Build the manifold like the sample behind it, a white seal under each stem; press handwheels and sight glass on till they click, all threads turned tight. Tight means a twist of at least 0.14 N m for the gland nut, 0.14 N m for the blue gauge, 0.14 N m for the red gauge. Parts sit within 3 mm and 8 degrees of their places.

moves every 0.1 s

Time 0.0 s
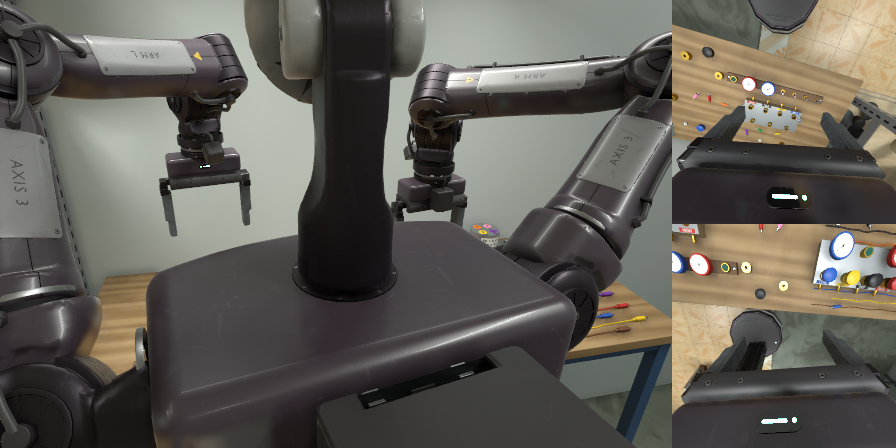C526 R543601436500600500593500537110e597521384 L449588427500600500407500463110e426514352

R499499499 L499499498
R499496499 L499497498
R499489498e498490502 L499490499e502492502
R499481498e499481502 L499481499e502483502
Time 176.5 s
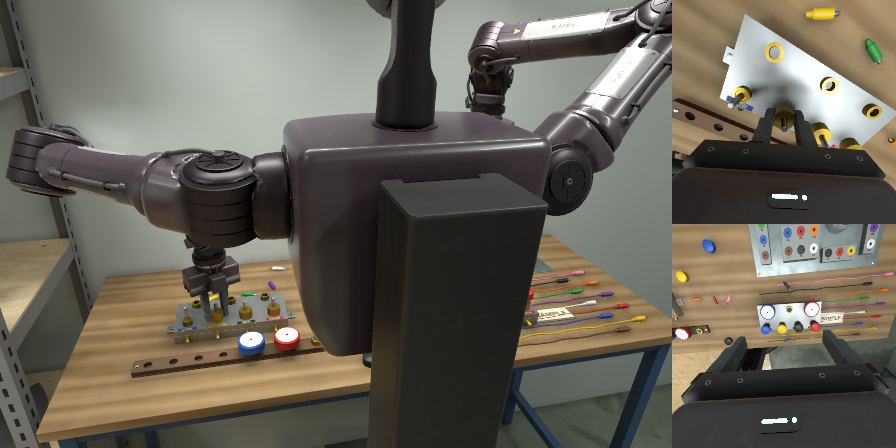C526 R581588492500600500598500520110e626507431 L436660462500600500588500548028e397554411

L501500499500558500500
L501500499500558500500e500501501
L501500499500558500500
L501500499500558500500
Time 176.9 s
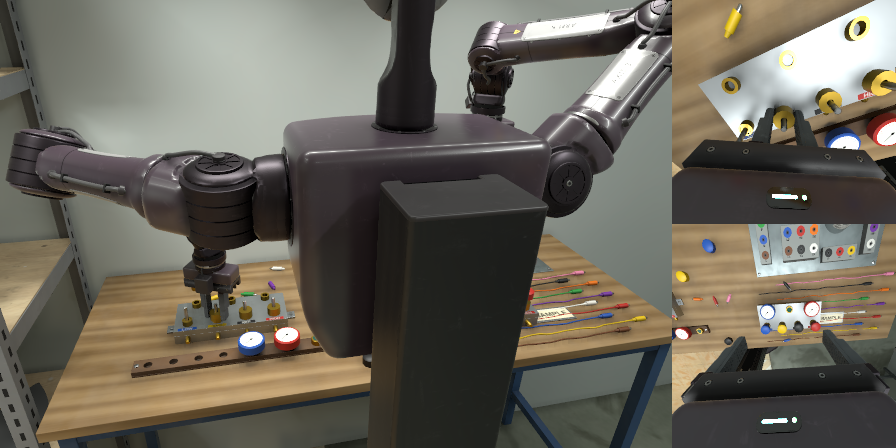C526 R581588492500600500598500520110e626508431 L436660462500600500593500463028e397554411

L501500499500558500500e499501500
L501500498500558500500
L501500498500558500500
L501500498500558500500
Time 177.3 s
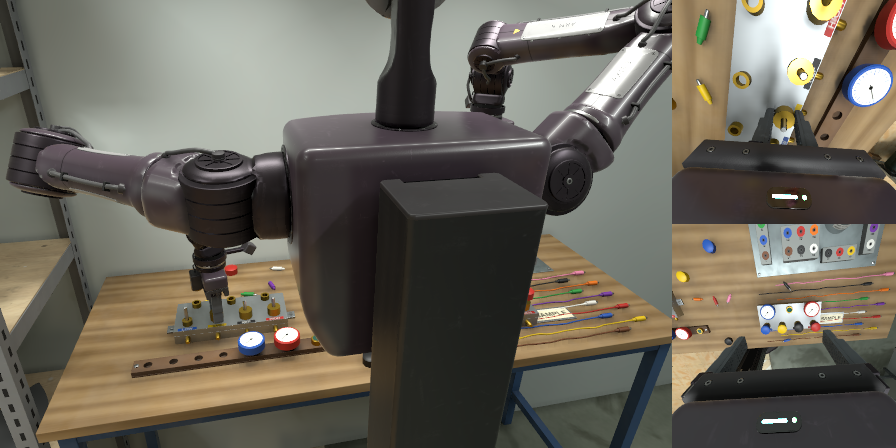C526 R581588492500600500598500520110e626507431 L436660462500600500530500405028e397554411

L501500498500554500500
L501499499500533500500
L501499499500511500500
hold
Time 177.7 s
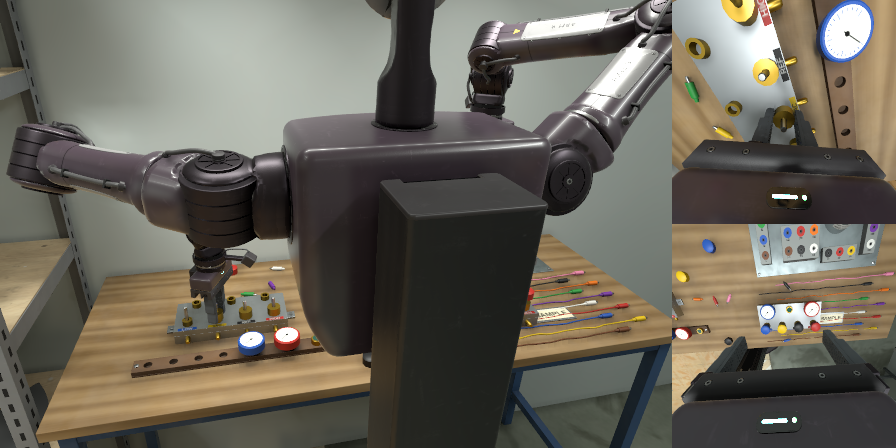C526 R581588492500600500598500520110e626507431 L436660462500600500479500402028e397553411

hold
L501500499500500500510
hold
hold
L500499499
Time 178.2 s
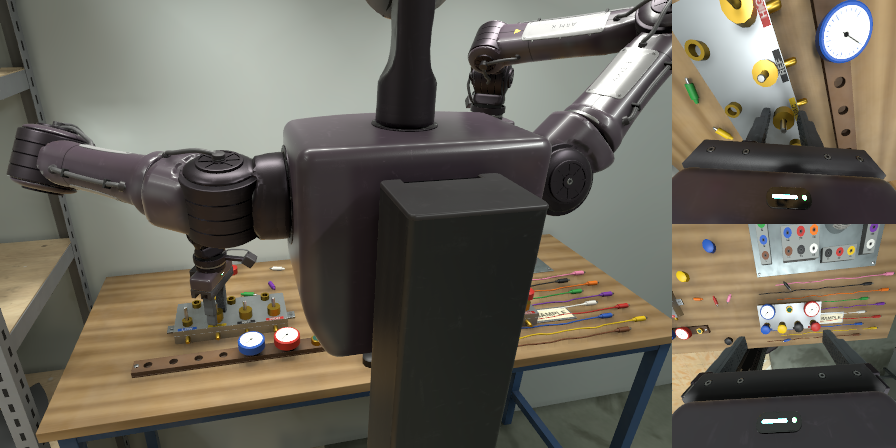C526 R581588492500600500598500520110e626507431 L436660462500600500479500402038e397553412

L499499499501496500500
L499499499501476500500e501501501
L500499499500455500500
L500499500500446500500
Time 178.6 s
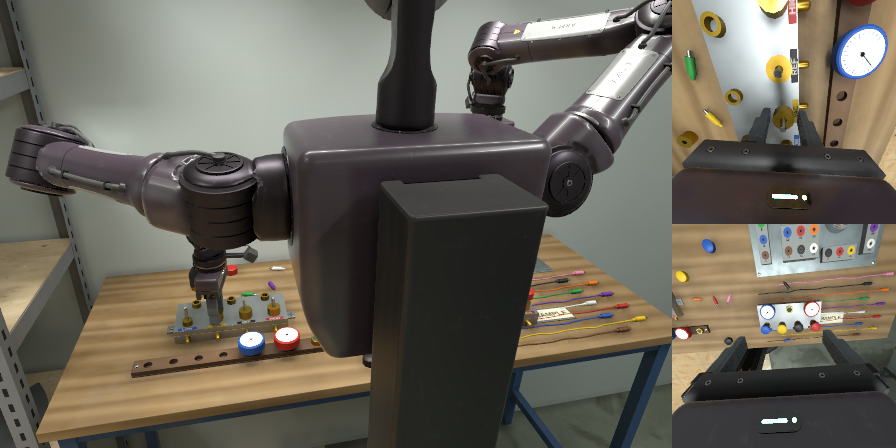C526 R581588492500600500598500520110e626507431 L436660462500600500514500401038e397554411

L500500499500444500500
L500500499500444500500e500503499
L500499499500444500500
L500499499500444500500
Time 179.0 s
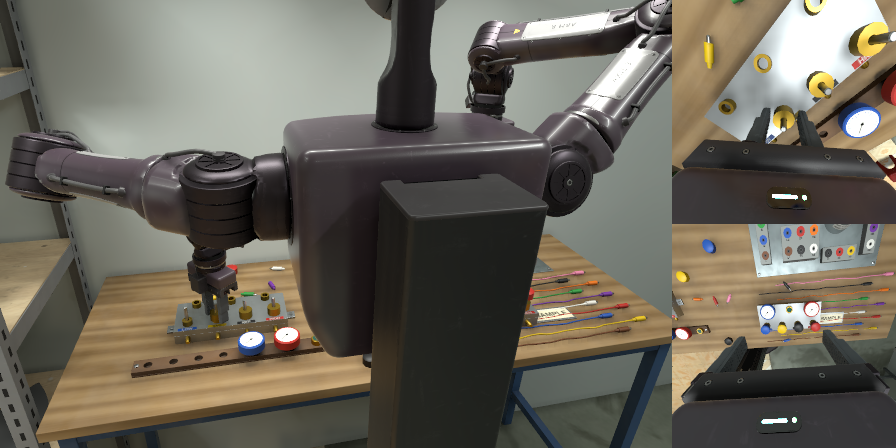C526 R581588492500600500598500520110e626507431 L436660462500600500584500446038e396556410

L500500499500444500500
L500500499500444500500
L500499499500444500500e500504500
L500499499500444500500
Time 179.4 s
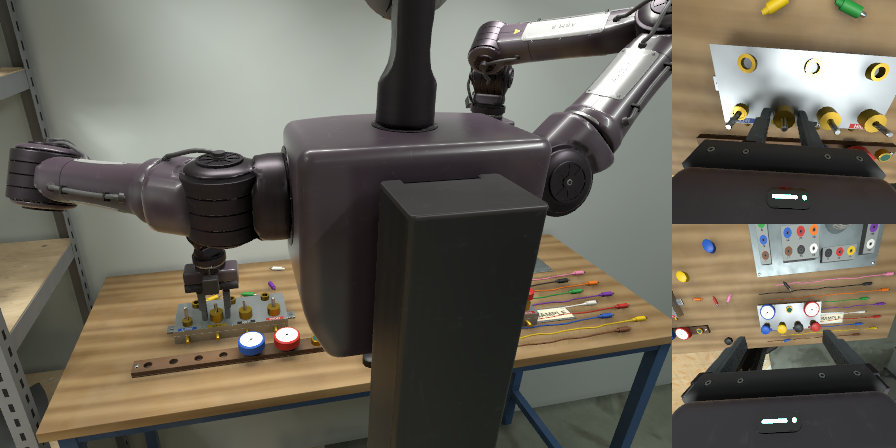C526 R581588492500600500598500520110e626507431 L436660462500600500596500528038e396559409

L501499499500445500500
L501499499500444500500e501503502
L500499499500444500500
L500499499500444501500
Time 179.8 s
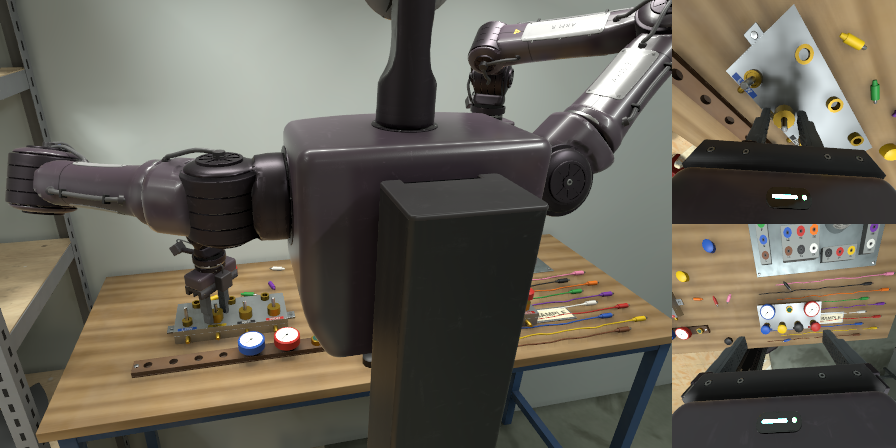C526 R581588492500600500598500520110e626507431 L436660462500600500542500591038e396560408

L500500499500444501500
L501500499500444500500
L500499499500444500500e500503500
L500499499500445500500
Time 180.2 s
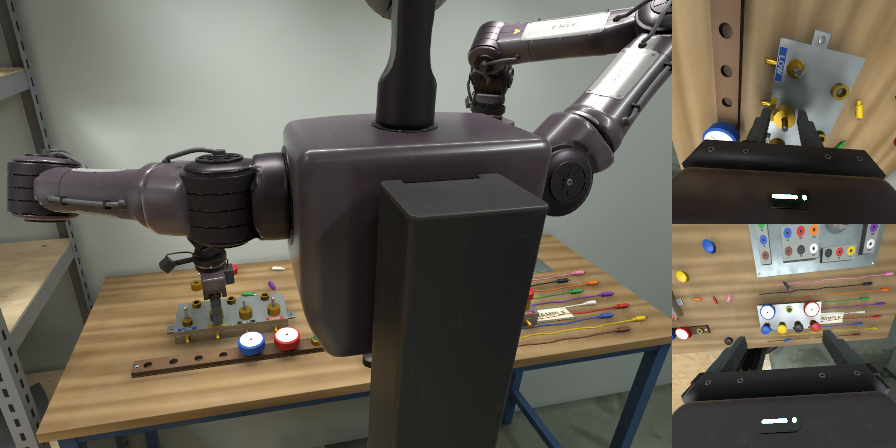C526 R581588492500600500598500520110e626507431 L436660462500600500459500591038e396563407

L500499499501444500500
L500500499500444500500e500503500
L501500499500448500485
L501499499500468500500
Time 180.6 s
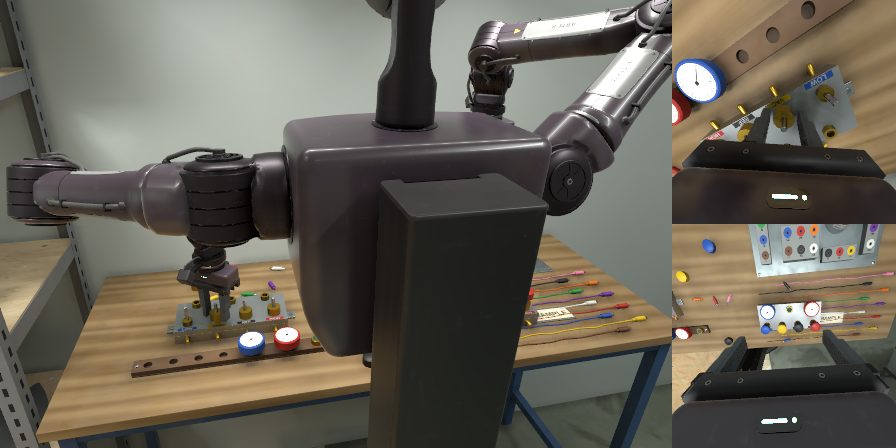C526 R581588492500600500598500520110e626507431 L436660462500600500405500531038e396564407

L500499499500489500500
hold
hold
hold
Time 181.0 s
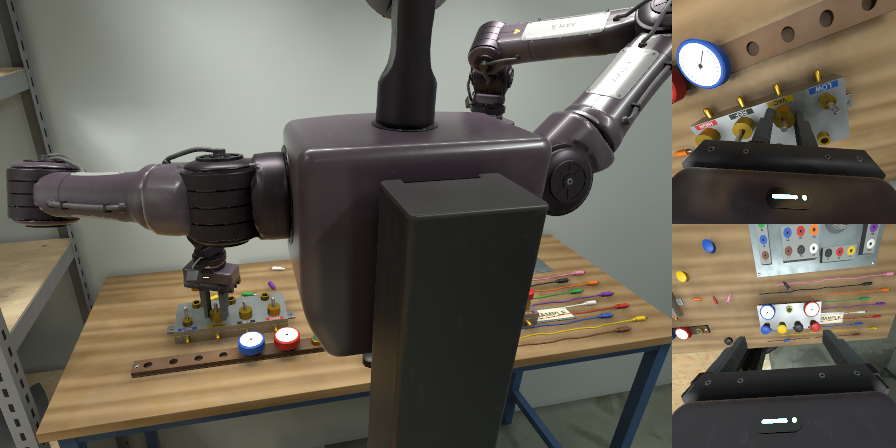C526 R581588492500600500598500520110e626507431 L436660462500600500402500521028e396564406

L501500499500504500500
L501500499500524500494
L501500499500545500500e500495503
L501500499500554500500
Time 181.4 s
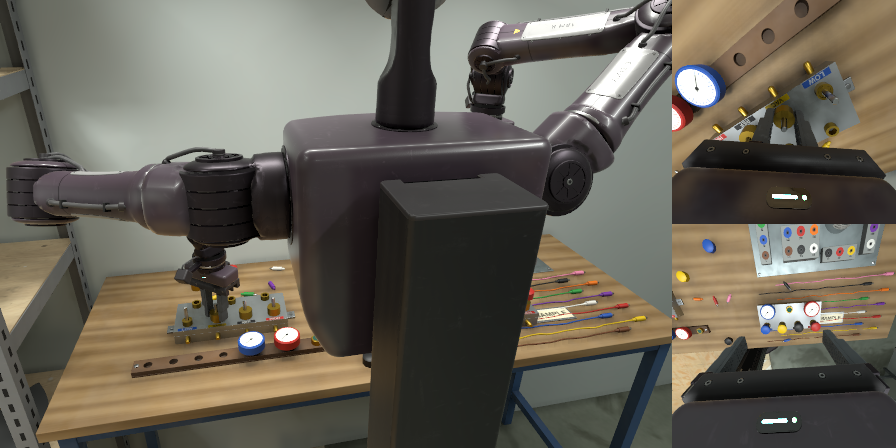C526 R581588492500600500598500520110e626507431 L436660462500600500416500554028e396563407

L501500499500556500500
L501500499500556500500
L501500499500556500500e501495504
L501500499500556500500
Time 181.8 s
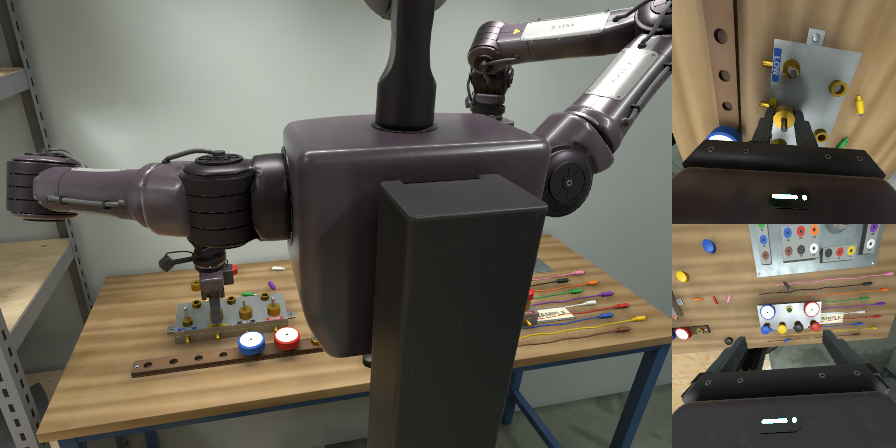C526 R581588492500600500598500520110e626507431 L436660462500600500485500599028e396562407

L501500499500556500500
L501500499500556500500
L501500499500556500500e501494504
L501500499500556500500
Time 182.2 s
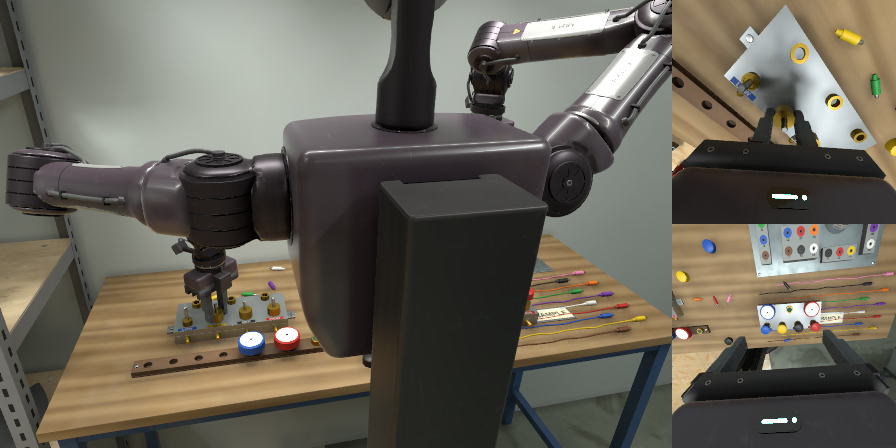C526 R581588492500600500598500520110e626507431 L436660462500600500565500576028e396560408

L501500499500556500500
L501500499500556500500
L501500499500556500500e502494506
L501500499500556500500
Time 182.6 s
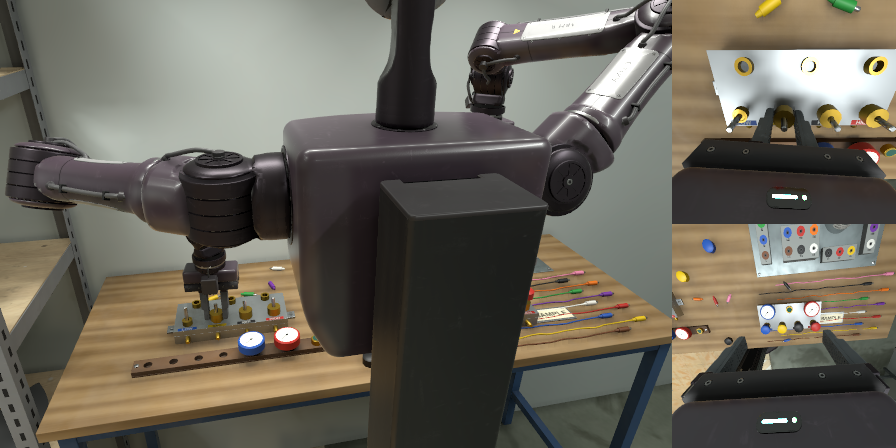C526 R581588492500600500598500520110e626507431 L436660462500600500600500501028e396558409

L500500499500556500500
L500500499500556500500
L500500499500556500500e502493505
L500500499500556500500
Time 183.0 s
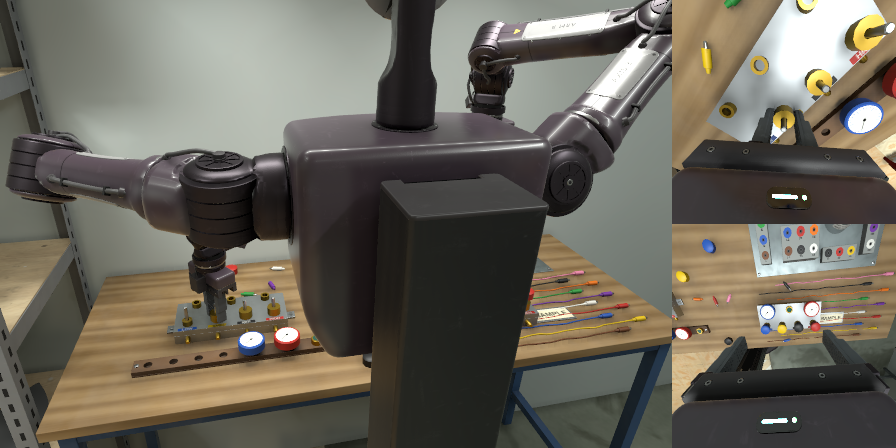C526 R581588492500600500598500520110e626507431 L436660462500600500566500425028e397555410

L500500499501556500500
L500500499501556500500
L500500499500552500500e503494506
L500500499500532500500
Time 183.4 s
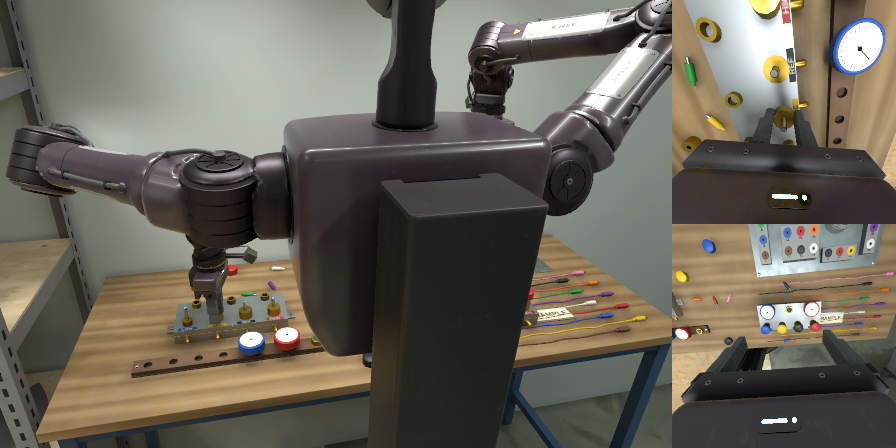C526 R581588492500600500598500520110e626507431 L436660462500600500489500401028e397553411

L500500499501511500500
hold
hold
L500500499500500500510
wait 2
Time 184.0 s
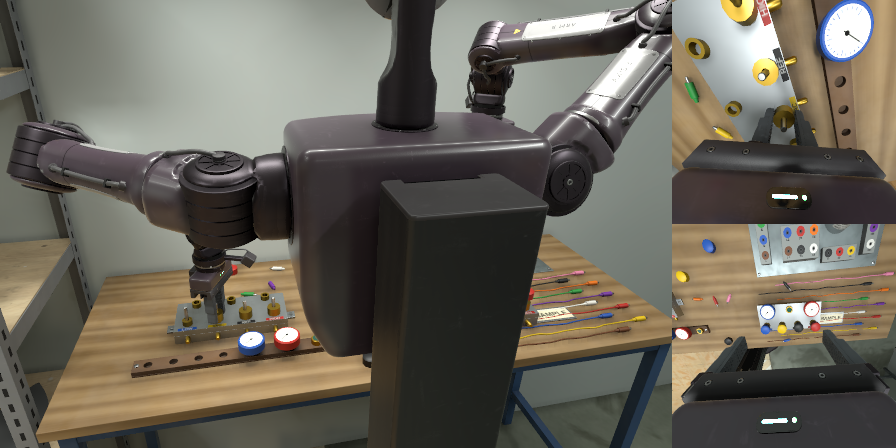C526 R581588492500600500598500520110e626507431 L436660462500600500479500402028e397553411

hold
hold
hold
L501499499500496500500
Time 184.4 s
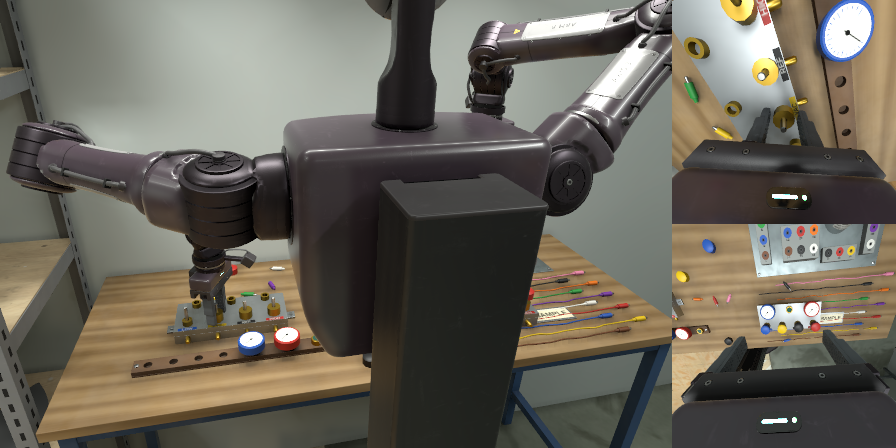C526 R581588492500600500598500520110e626507431 L436661462500600500479500402038e397553411

L501499499500477500500
L500499499500455500500
L500499499501446500500
L500499499500444500500e500504500
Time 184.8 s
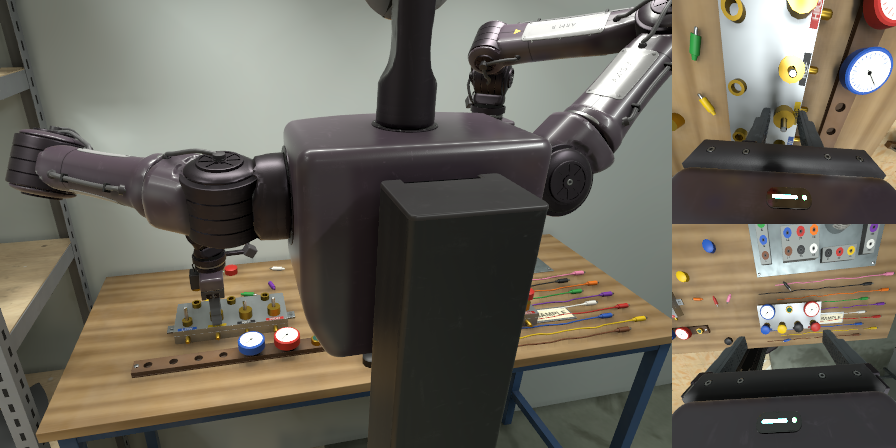C526 R581588492500600500598500520110e626507431 L436660462500600500535500406038e396555410

L500499499500444500500
L500500500500444500500
L501500499500444500500
L501499499500444500500e500505501
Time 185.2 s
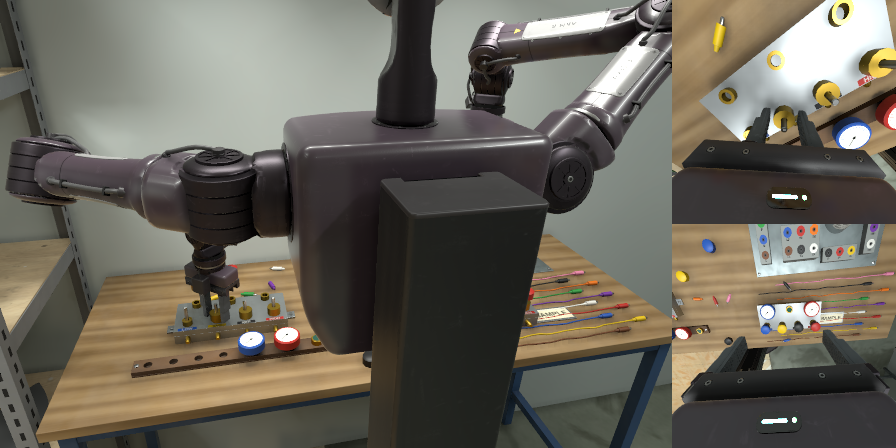C526 R581588492500600500598500520110e626507432 L436660462500600500594500465038e396557409

L500499499500444500500
L500499499500444500500
L500499499500444500500e500504500
L500500499500444500500
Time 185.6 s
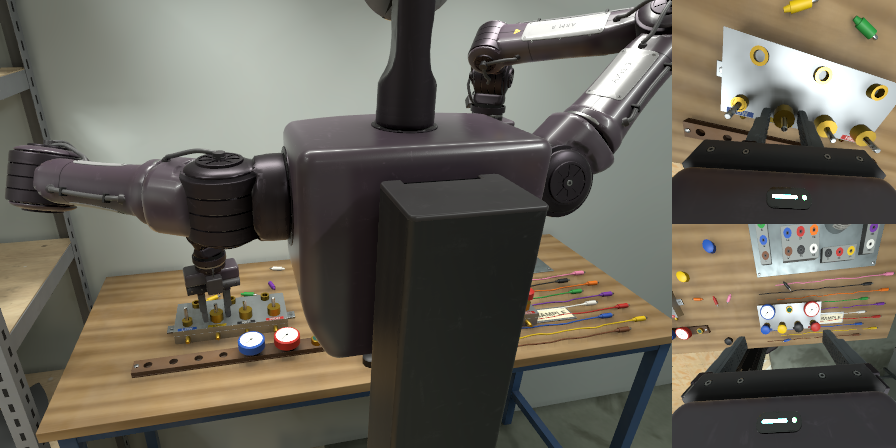C526 R581588492500600500598500520110e626507431 L436660462500600500588500548038e396559408

L500500499500445500500
L501500499500445500500e501503502
L501499499500444500500
L500499499500444500500
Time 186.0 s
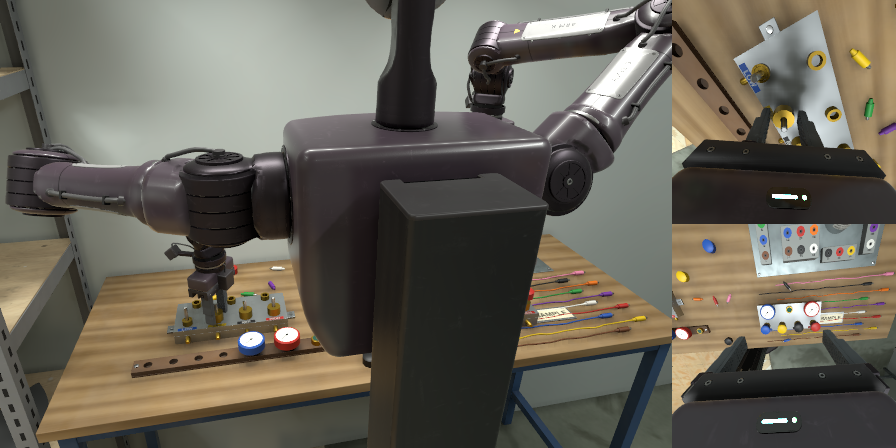C526 R581588492500600500598500520110e626507431 L436660462500600500522500598038e396561408

L500500499500444500500
L500499499500444500500
L500499499500444500500e501502502
L500500499500444500500
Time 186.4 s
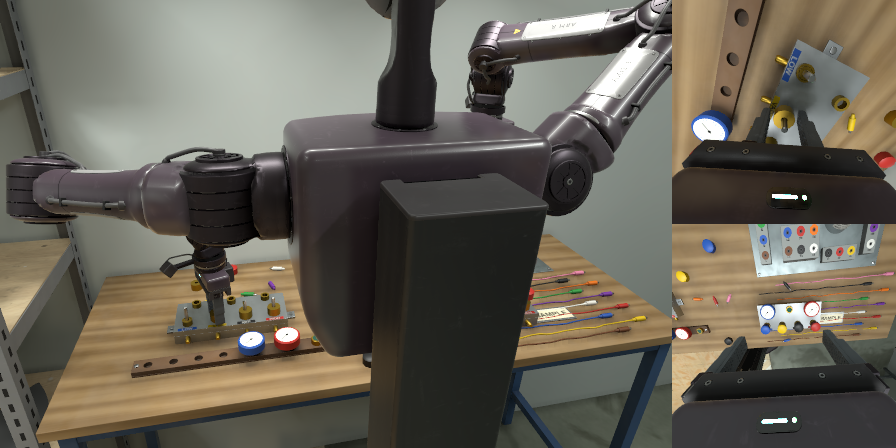C526 R581588492500600500598500520110e626507431 L436660462500600500440500580038e396563407

L501499499500444500500
L500499498500448500485
L500500499500468500500
L500500500500489500500
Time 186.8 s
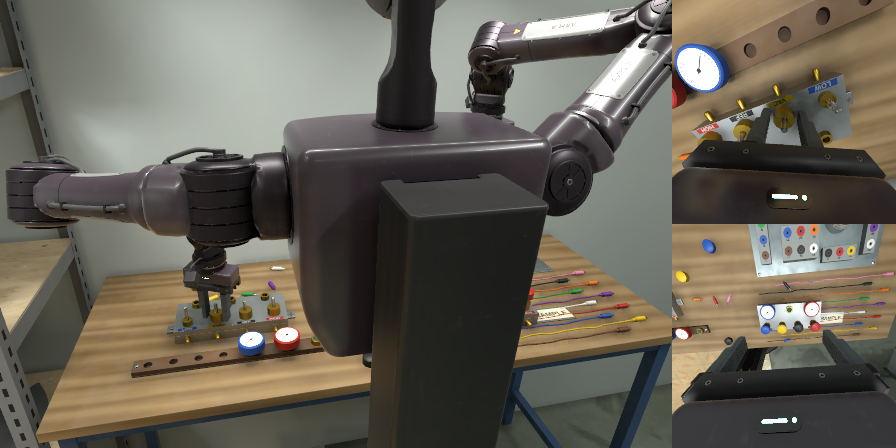C526 R581588492500600500598500520110e626507431 L436660462500600500403500523038e395565406

hold
L501499499500500500500
hold
L501499499500504500500
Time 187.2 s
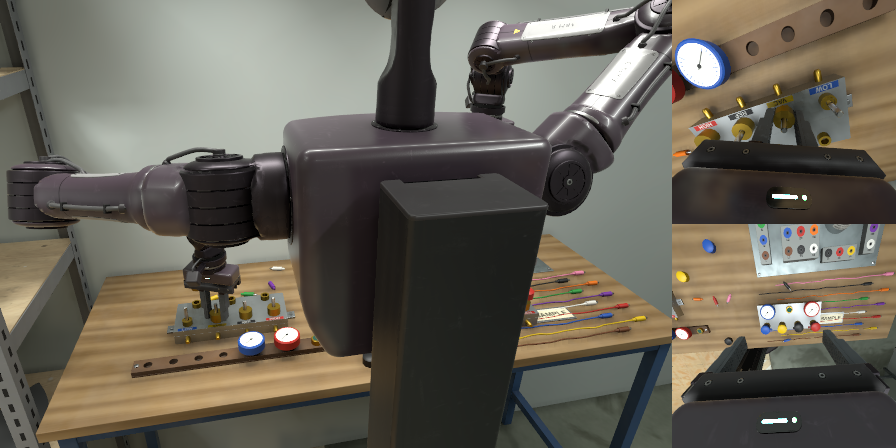C526 R581588492500600500598500520110e626507431 L436661462500600500402500521028e396565406

L501499499500524500494e501496504
L501499499500545500500
L501499499500554500500
L501499499500556500500
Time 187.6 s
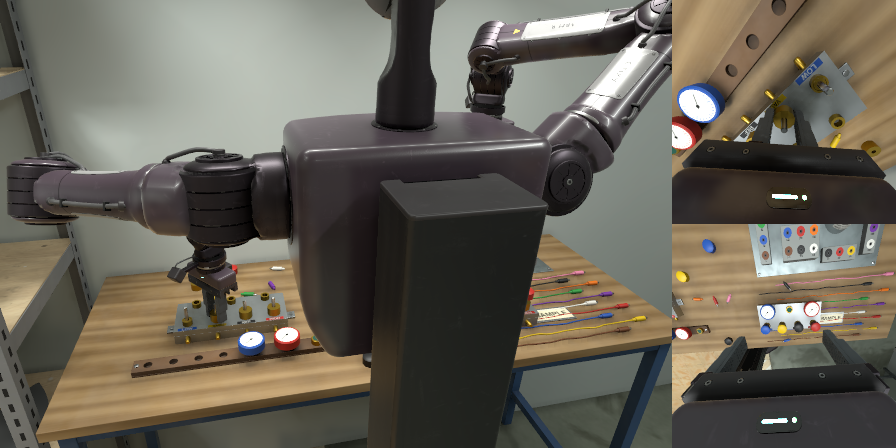C526 R581588492500600500598500520110e626507431 L436661462500600500429500570028e396564407

L501499499500556500500e501495504
L501499499500556500500
L501499499500556500500
L501499499500556500500e501495504
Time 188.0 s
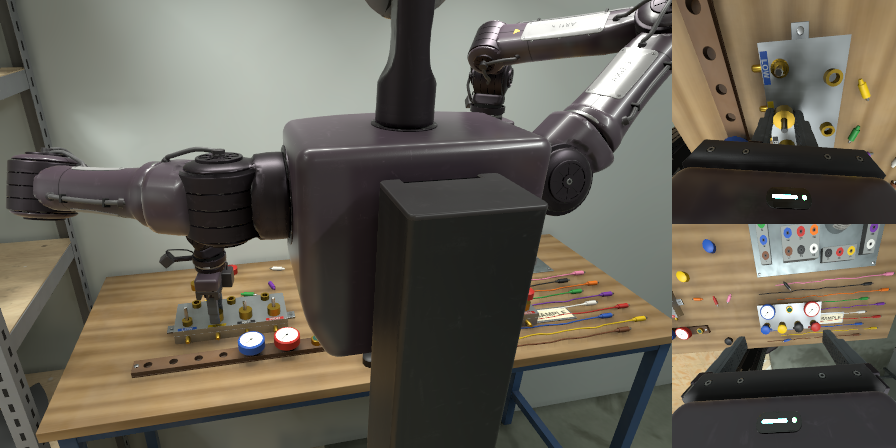C526 R581588492500600500598500520110e626507431 L436661462500600500507500600028e396562407

L501499499500556500500
L501499499500556500500
L501499499500556500500
L501499499500556500500e502493506
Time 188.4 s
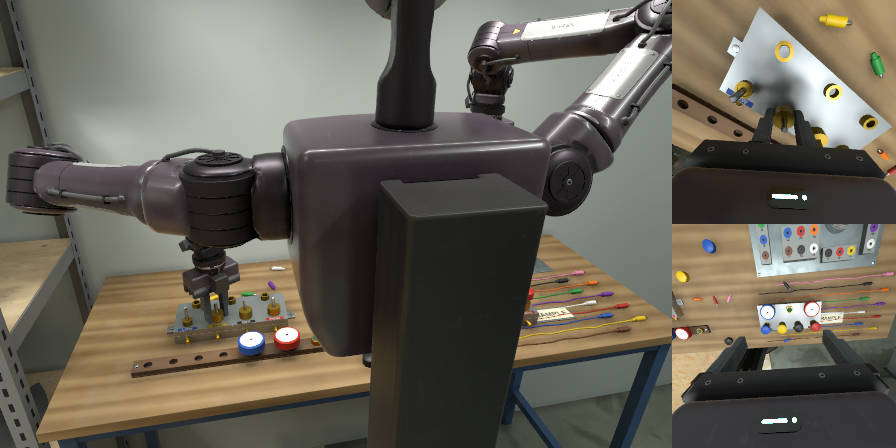C526 R581588492500600500598500520110e626507431 L436661462500600500580500560028e396560408

L501499499500556500500
L501499499500556500500
L500499499500556500500
L500499499500556500500e502494505
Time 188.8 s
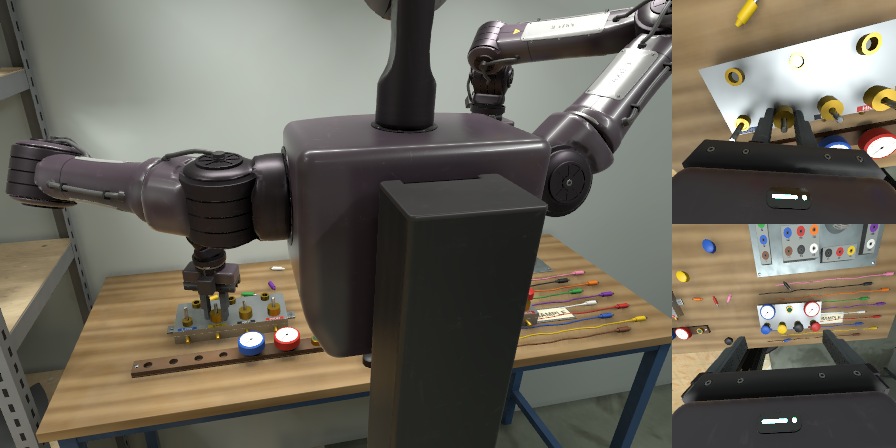C526 R581588492500600500598500520110e626507431 L436661462500600500598500479028e396558409

L500499499501556500500
L500499499501556500500
L500499499500556500500
L500499499500556501500e502492505
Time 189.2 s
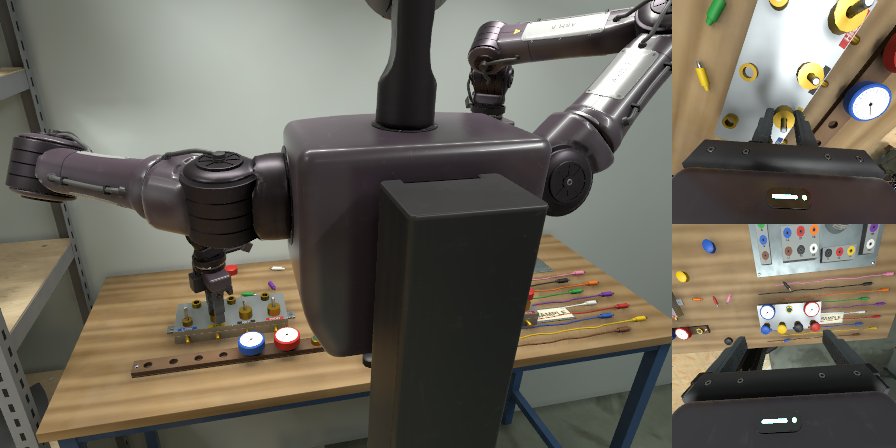C526 R581588492500600500598500520110e626507431 L436661462500600500548500412028e397556410

L500499499500556500500
L500499499500552500500
L500499499501532500500
L500499499500511500500
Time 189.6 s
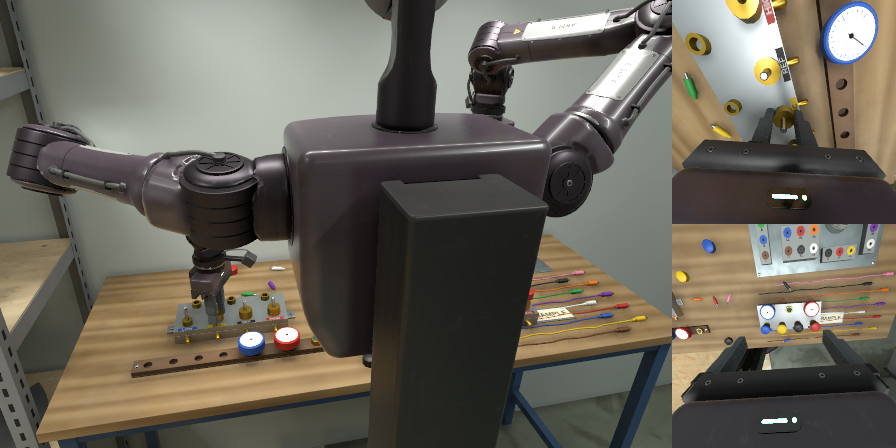C526 R581588492500600500598500520110e626507431 L436661462500600500481500402028e397553411

hold
hold
L500499499500500500510
hold
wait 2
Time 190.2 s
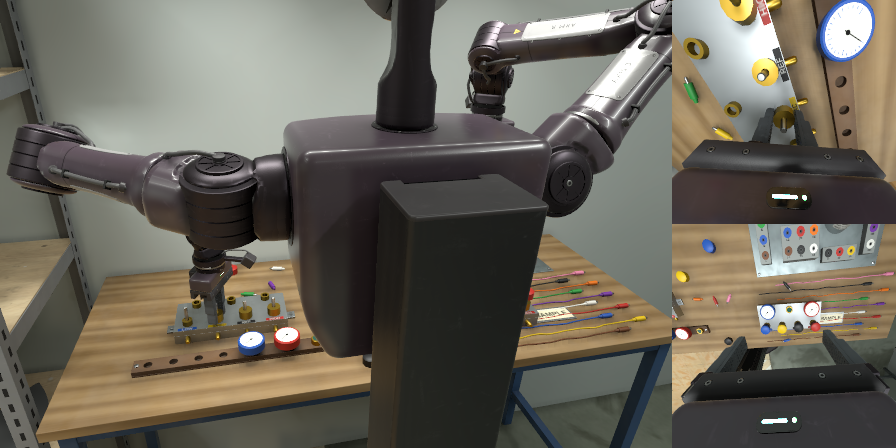C526 R581588492500600500598500520110e626507431 L436661462500600500479500402034e397553411

hold
hold
L501499499500496500500
L501499499500476500500
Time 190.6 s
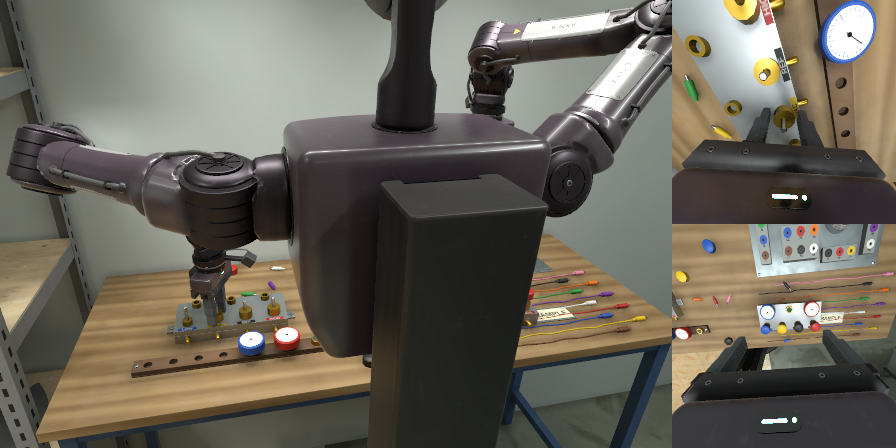C526 R581588492500600500598500520110e626507431 L436661462500600500486500401038e397553411

L500500499500455500500e499503499
L500500499501446500500
L500499499500444500500
L500499499500444500500
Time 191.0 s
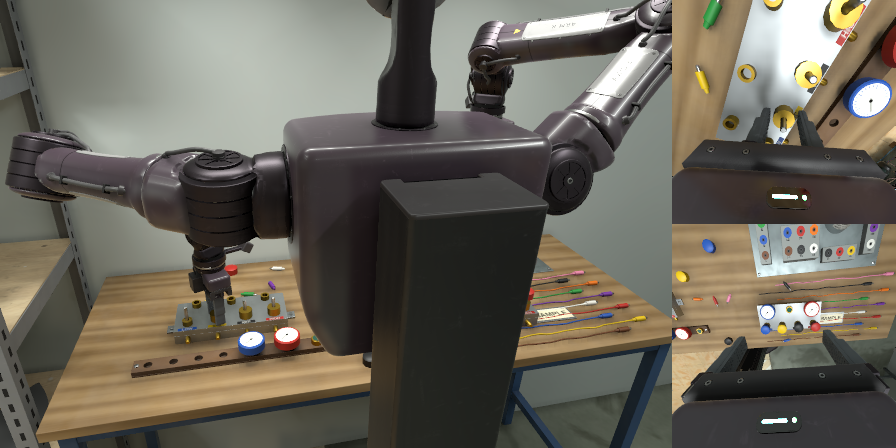C526 R581588492500600500598500520110e626507431 L436661462500600500563500422038e396556410

L500499499500444500500e500505501
L501500499500444500500
L501499499500444500500
L500499498500444500500e500504500
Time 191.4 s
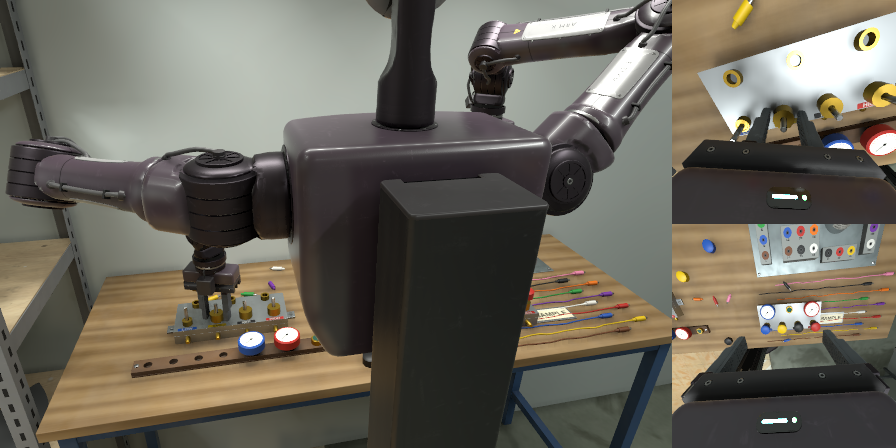C526 R581588492500600500598500520110e626507431 L436661462500600500600500496038e396558409

L500499499500444500500
L500500500500444500500
L500500499500445500500
L500499499500445500500e501502502
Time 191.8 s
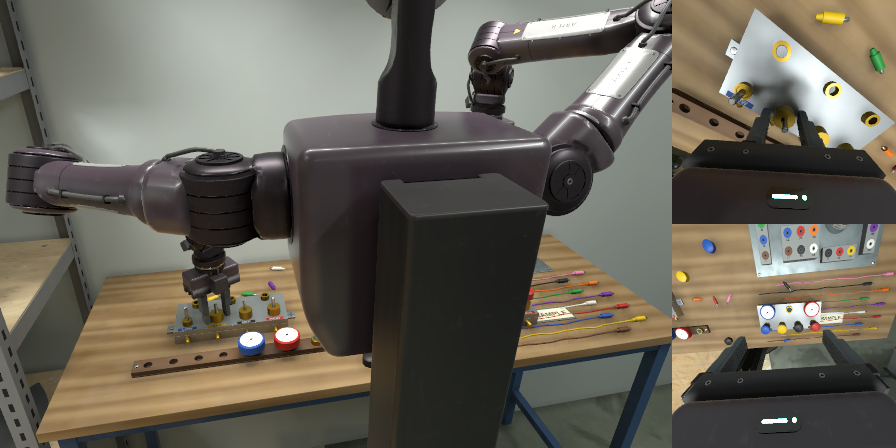C526 R581588492500600500598500520110e626507431 L436661462500600500569500573038e396560408

L501499499500444500500
L501499500500444500500
L500500499500444500500
L500500498500444500500
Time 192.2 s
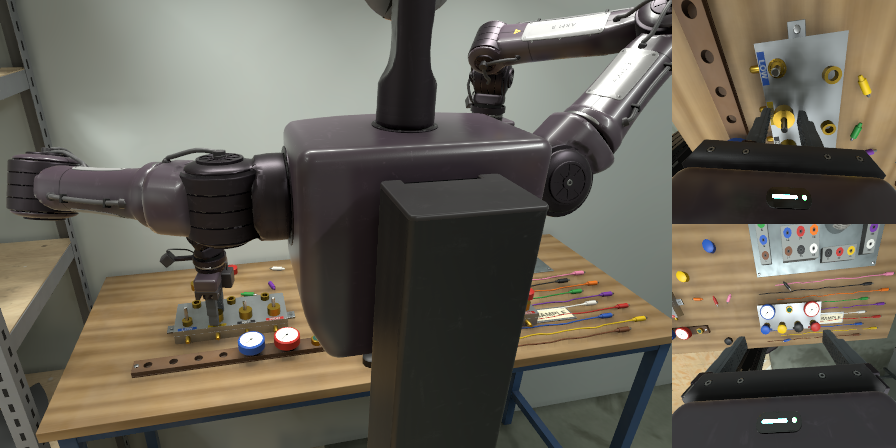C526 R581588492500600500598500520110e626507431 L436661462500600500490500599038e396562407

L500499499500444500500e500503500
L500499499500444500500
L500499499500444500500
L500500499500444500500
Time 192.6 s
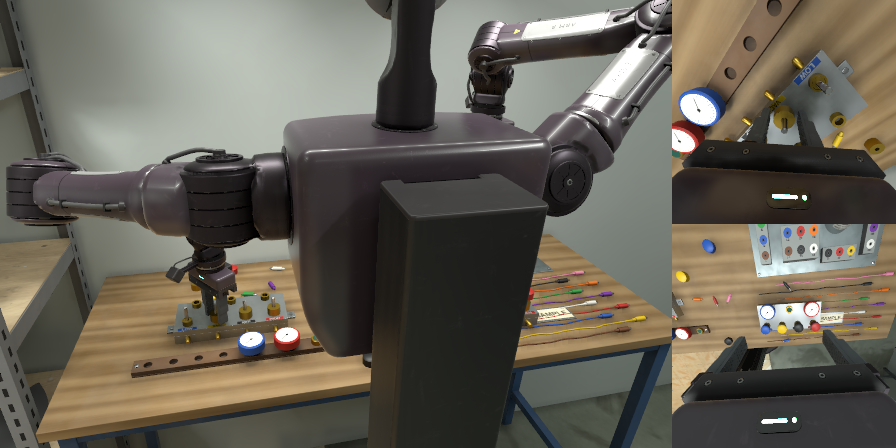C526 R581588492500600500598500520110e626507431 L435661462500600500418500557038e395564406

L501500499500448500500e501503502
L501499499500468500500
L500499499500489500500
hold
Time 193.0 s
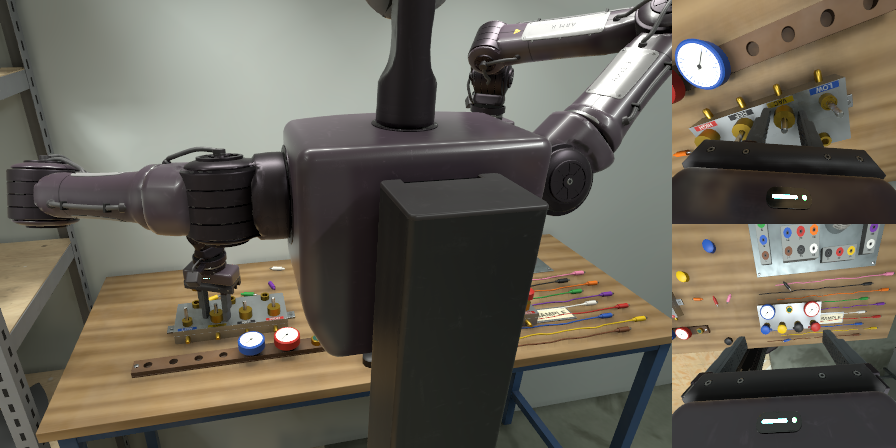C526 R581588492500600500598500520110e626507431 L436661462500600500402500521038e396565406

hold
L500499499500500500481
hold
hold
L501500499
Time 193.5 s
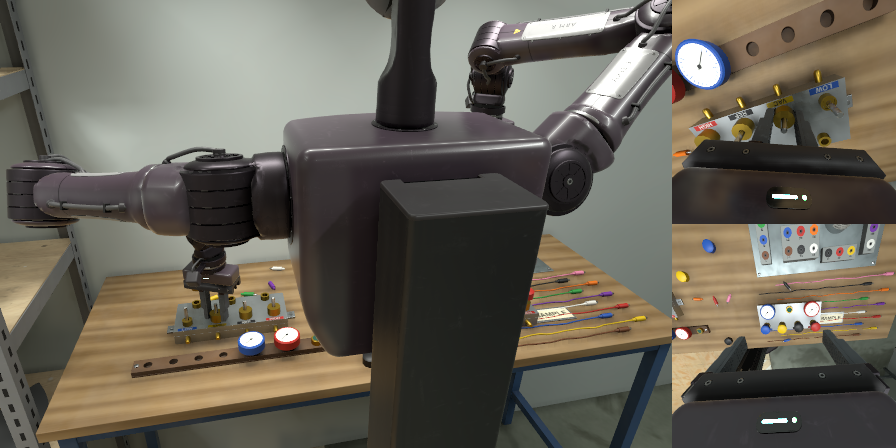C526 R581588492500600500598500520110e626507431 L436661462500600500402500521028e396565406

hold
hold
L501500499500504500500
L501500499500523500500
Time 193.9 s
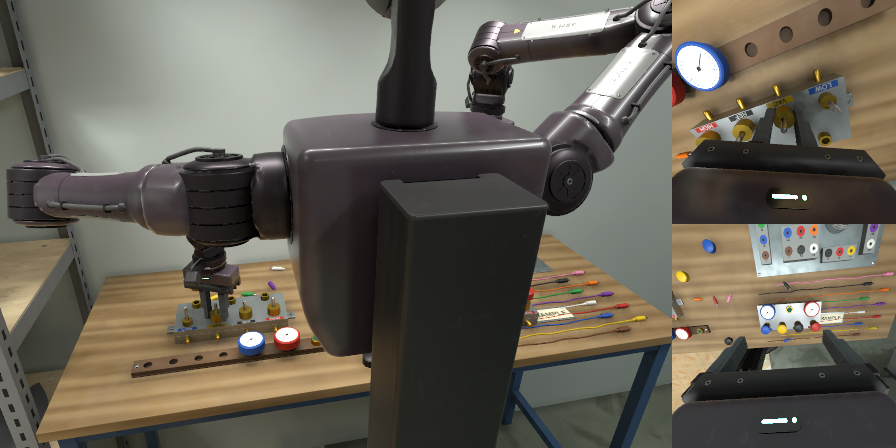C526 R581588492500600500598500520110e626507431 L436661462500600500404500528028e396565406

L501500499500543500500
L501500499500552500500e501496504
L501500499500554500500
L501500499500554500500
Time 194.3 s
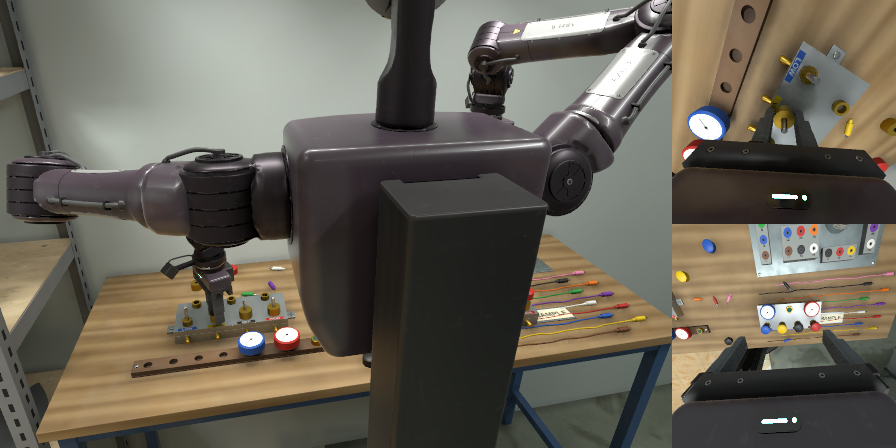C526 R581588492500600500598500520110e626507431 L435661462500600500452500588028e396563407

L501500499500554500500e501496504
L501500499500554500500
L501500499500554500500
L501500499500554500500e501495504
